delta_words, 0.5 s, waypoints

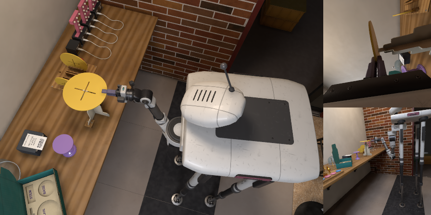R -248 1220 663, -99 0 10, 0 100 -1, 5. Base. Camera 2317, 4 90 43, 100 -5 0

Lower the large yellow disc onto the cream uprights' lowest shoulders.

R right 1 down 23 away 1 tipaway 0 close 5 B500500500
